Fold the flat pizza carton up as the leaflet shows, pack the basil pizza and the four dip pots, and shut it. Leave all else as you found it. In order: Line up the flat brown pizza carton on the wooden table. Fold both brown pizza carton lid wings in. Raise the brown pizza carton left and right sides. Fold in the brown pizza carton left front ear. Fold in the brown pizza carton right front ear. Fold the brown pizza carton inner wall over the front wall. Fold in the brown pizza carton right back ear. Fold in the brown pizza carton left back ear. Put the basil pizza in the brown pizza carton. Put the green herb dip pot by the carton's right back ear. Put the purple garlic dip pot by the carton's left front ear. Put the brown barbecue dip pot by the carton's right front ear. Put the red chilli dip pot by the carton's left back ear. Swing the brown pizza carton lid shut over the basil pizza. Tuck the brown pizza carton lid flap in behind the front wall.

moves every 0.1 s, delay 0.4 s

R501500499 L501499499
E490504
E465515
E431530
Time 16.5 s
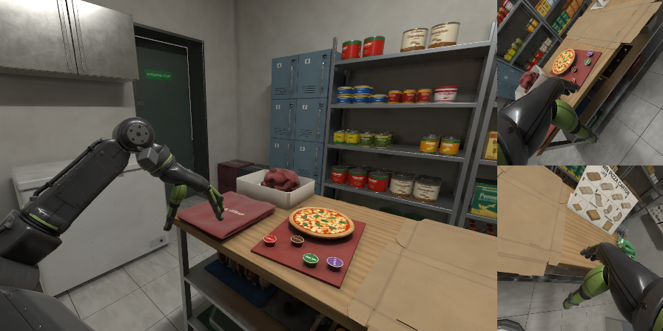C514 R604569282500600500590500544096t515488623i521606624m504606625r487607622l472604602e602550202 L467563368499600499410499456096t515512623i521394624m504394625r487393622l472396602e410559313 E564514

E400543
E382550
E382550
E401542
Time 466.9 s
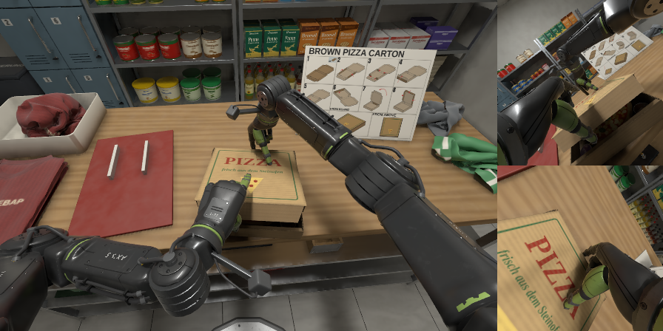C549 R508627372515592465465538585072t515487623i515605623m506543574r490540566l479539560e556580308 L495607316517582555475557422070t515512623i515397625m506457575r490460566l478461559e407602284 E500549

Li504497500m498478541r499495533l502502521
Li505497500m498456545r496462554l498483544
Rt500501500 Lm499446532r498436546l493447544
Rt501501500 Lm500461511r498439521l490437523
Lm500477501r499471502l495457502
Lm500489499r500487498l500481494
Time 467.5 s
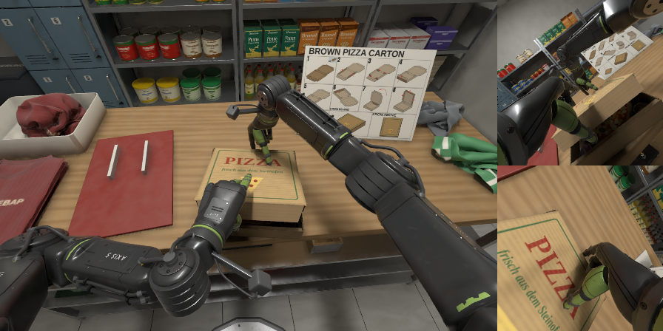C549 R508627372515592465465538585072t515487623i515605623m506543574r490540566l479539560e556580308 L495607316517582555475557422075t516512623i518395624m505448605r488461587l480464572e408602284 E500549

Lr500495499l501492496
L494504500501500500500
Rt500501500 L479513503502500499500l500496498
Rt500502500 L467518504503500499500
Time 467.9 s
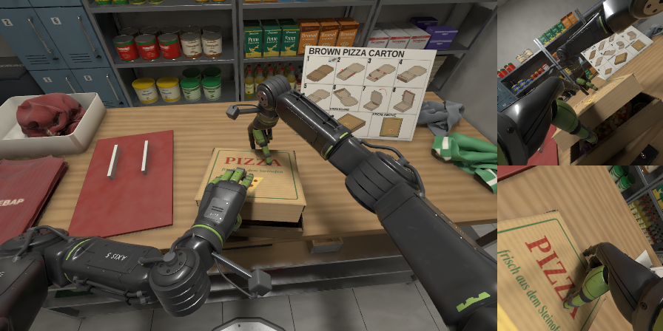C549 R508627372515592465465538585071t515488623i515605623m506543574r490540566l479539560e556580308 L495607316517582555475557422096t516512623i521396625m504398625r488398622l471402606e408602284 E500549

Rt500503500 L466519505504500499500e456481471
Rt500503500 L473517508504501499500
L484513513504500499500
Rt500499501 L493508515503500499500
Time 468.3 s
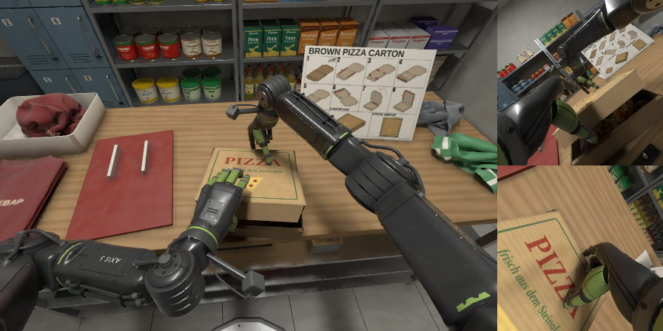C549 R508627372515592465465538585071t516488623i515605623m506543574r490540566l479539560e556580308 L489611317518581556476559423096t516512623i521396625m504394625r487393621l472396602e396599276 E500549

L498503515502500499500
Rt500499500 L500500514502500500500
Rt500500499 L501500513
L501499510501500500500t499499500
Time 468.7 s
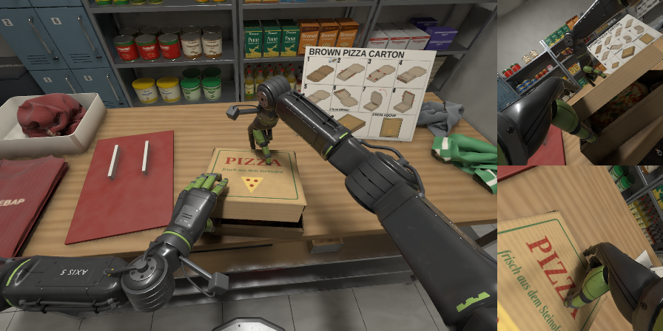C549 R509627372515592465465538585068t515491623i515605623m506543574r490540566l479539560e557580308 L479618322519577561477564426096t516512623i521396625m504394625r487393621l472396602e388594270 E500549

L501499505
Rt501501500
Rt501502501
Rt501503501
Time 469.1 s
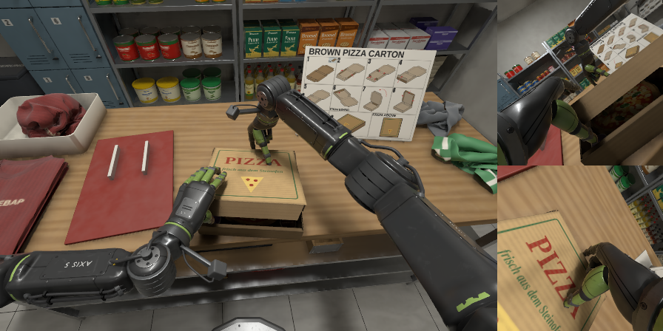C549 R508627372515592465465538585070t515489623i515606623m506543574r490540566l479539560e556580308 L479619328519576562477565428096t516513623i521396625m504394625r487393621l472396602e388593271 E500549

Ri501500500
Lt499498500
hold
Ri500499500
Rt501502500i500497501 Lt499498500
Ri500496501 Lt499497501
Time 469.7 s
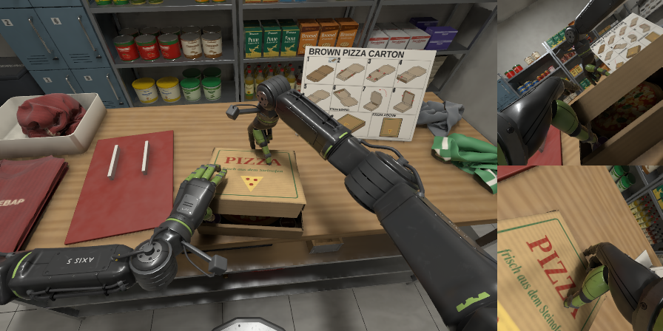C549 R509627372515592464465539585070t515490623i515606623m506543574r490540566l479539560e556580308 L479619329520576562477565428096t515513623i521396625m504394625r487393621l472396602e388593271 E500549

Ri500494502 Lt499497501
Ri500493502 Lt499496501
Ri501492503 L501501500t499495501
Rt501502501i501491503 L501506500
Ri501490503 L501510499t499498500
Ri501490502 L501510499t499499500
Rt501501500 L501508499e501501501
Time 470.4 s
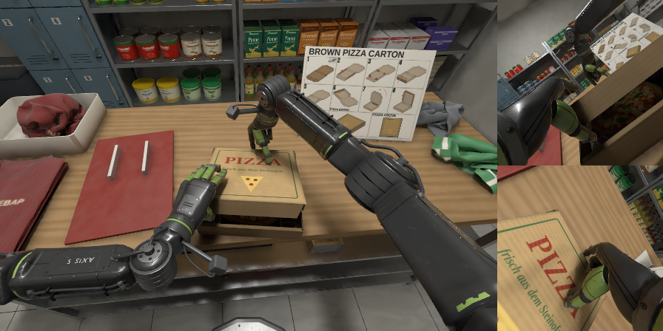C549 R508627372515592464465539585068t515490622i515604624m506543574r490540566l479539560e556580308 L479619329520576562477565428096t515510623i521396625m504394625r487393621l472396602e388594271 E500549

L501507499e501500502
Rt500498500 L501504500501500500500t501499500
Rt499497500 L501501501502500499500
Rt499497500 L501500503503500499500
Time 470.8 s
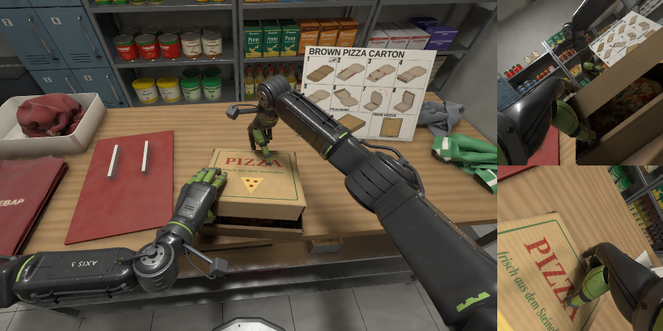C549 R508627372515592465465538585064t516492623i515598626m506543574r490540566l479539560e556580308 L479623329520576562477565428096t514508623i521396625m504394625r487393621l472396602e388595270 E500549

Rt499498500 L501499504504500499500
Ri501494502 L501498503503500499500
Lt501500501
hold
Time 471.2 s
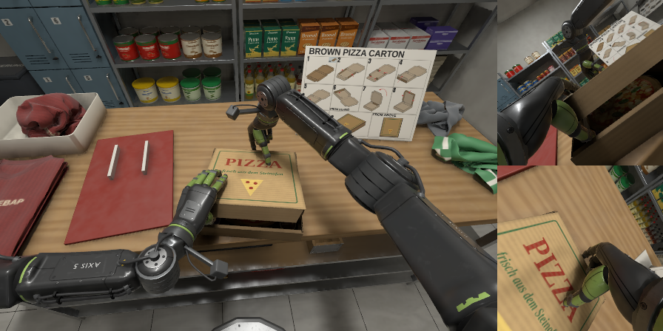C549 R508627372515592465465538586066t516490623i515598625m506543574r490540566l479539560e556580308 L479624329520574564477567429096t515507623i521396625m504394625r487393621l472396602e388595270 E500549

hold
Ri501494501
Ri501495501
Ri501496500 Lt500499500
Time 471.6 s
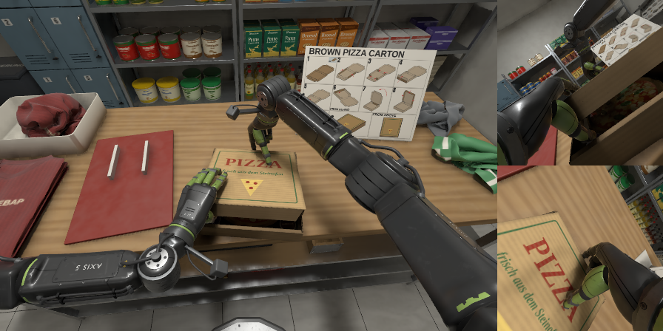C549 R508627372515593465465538586068t515488623i515598626m506543574r490540566l479539560e556580308 L479624331521572566478569431096t516508623i521396625m504394625r487393621l472396602e388596269 E500549

Ri501497500
Ri501497500
hold
hold
R501498498500500500500i501495502
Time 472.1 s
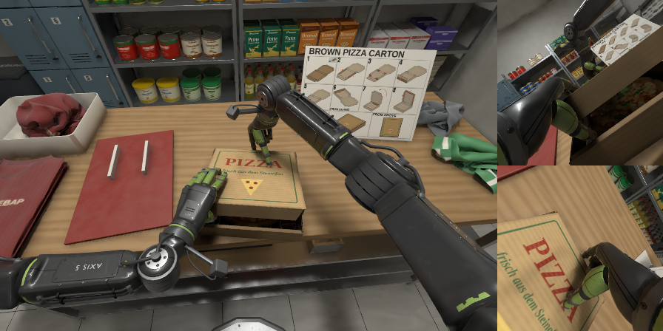C549 R509627372515592465465538586068t515488623i515598626m506543574r490540566l479539560e556580308 L479624331521572566478569431096t516508624i521396625m504394625r487393621l472396602e388596269 E500549

Ri501494502
Ri500493502 Lt499500499
hold
hold
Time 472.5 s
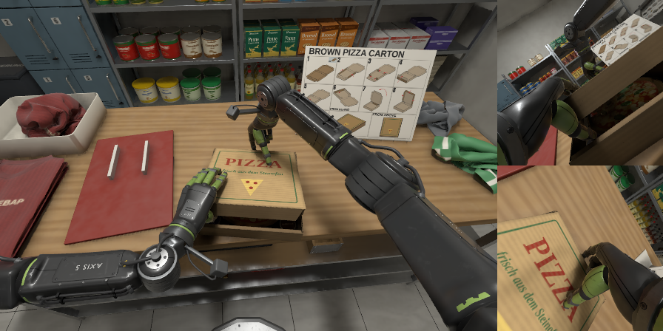C549 R509627372515592465465538586068t515488623i516599625m506543574r490540566l479539560e557580308 L479624331521572566478569431096t516508624i521396625m504394625r487393621l472396602e388596269 E500549

Ri501495501 Lt499499501
Lt500499501
Ri501496501
hold
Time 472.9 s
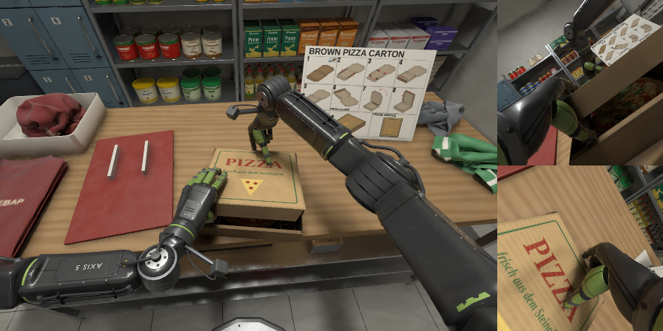C549 R509627372515592465465538586067t515488623i515597626m506543574r490540566l479539560e557580308 L479624331521572566478569431096t515508623i521396625m504394625r487393621l472396602e388596269 E500549

Ri501497501
hold
Ri501497500
Ri501498500
Lt501500500
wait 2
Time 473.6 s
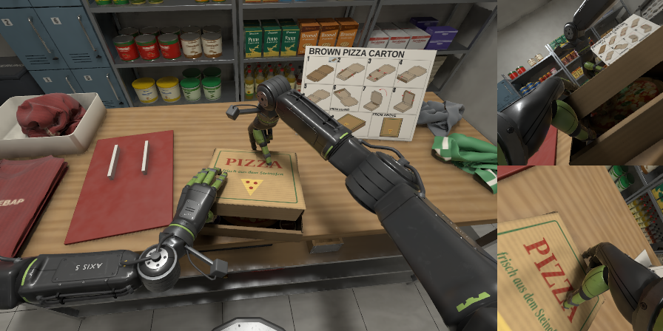C549 R509627372515592465465538586068t515488623i515598626m506543574r490540566l479539560e557580308 L479624331521572566478569431096t515507623i521396625m504394625r487393621l472396602e388596269 E500549

hold
Ri501497501
Ri502496501
hold
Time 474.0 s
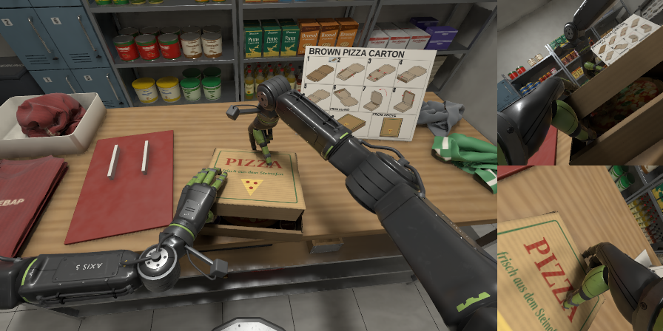C549 R509627372515592465465538586068t515488623i516598625m506543574r490540566l479539560e557580308 L479624331521572566478569431096t516508623i521396625m504394625r487393621l472396602e388596269 E500549

Ri501495501
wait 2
R503499500500501500500i501495501 L501498501498501501500
R506499501500503500500 L501498502495503502500
R506498501500503500500i501494502 L502498501493503503500
R504499501 L502500500492502503500
R502499500 L502502499494501502500
Ri500497500 L501504499496500501500
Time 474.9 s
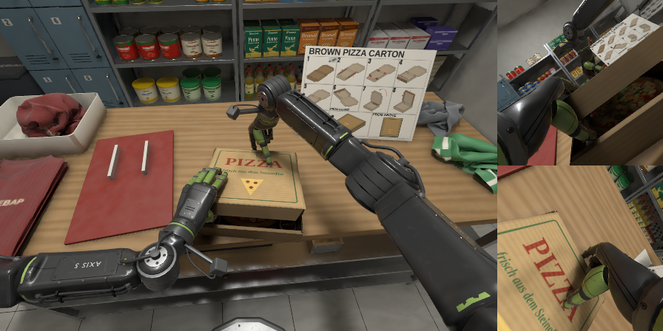C549 R510627373514592464467538586067t515488623i516597626m506543574r490540566l479539560e557580308 L479624331521575563476566429096t516508623i521396625m504394625r487393621l472396602e388594270 E500549

Ri499499500 L501505499
Ri499500500 L501505500
Ri499501500
Li501499500
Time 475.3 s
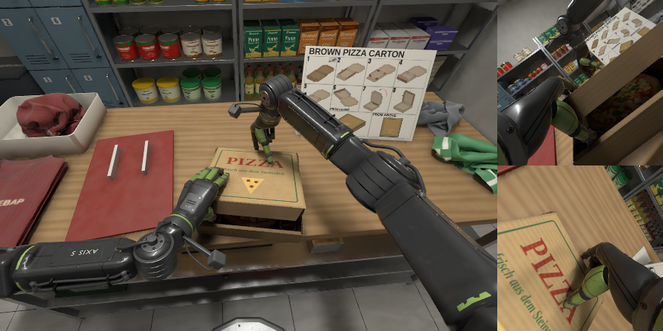C549 R510627373514592464468538587066t515488623i517595627m506543574r490540566l479539560e557580308 L479625331520581555473559424096t516508623i521395625m504394625r487393621l472396602e388592272 E500549

Ri500501499
Ri500506498 Lt500499500
Ri500509498
Ri500508498 Li500501500
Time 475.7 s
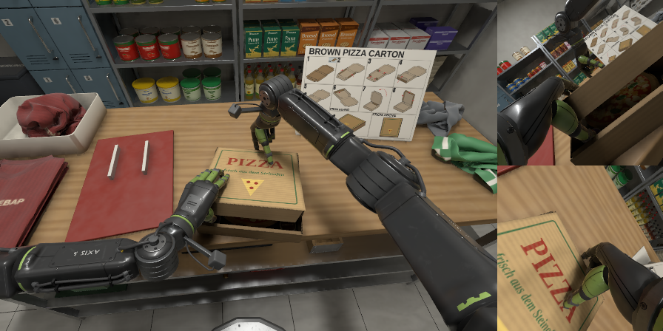C549 R510627373514592464468538587067t515488623i515596626m506543574r490540566l479539560e557580309 L479627331520581555473559424096t516508623i521394624m504393625r487393621l472396602e388593272 E500549

hold
hold
L501500499i500502501m500501501
Lt499500500
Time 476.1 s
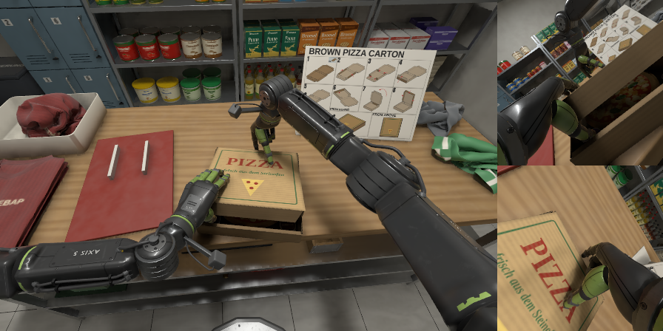C549 R510627373514592464468538587071t515488623i515604624m506543574r490540566l479539560e557580308 L479627331520581555473559424096t516507623i521393624m504393625r487393621l472396602e388593272 E500549

hold
hold
Li500502501
hold
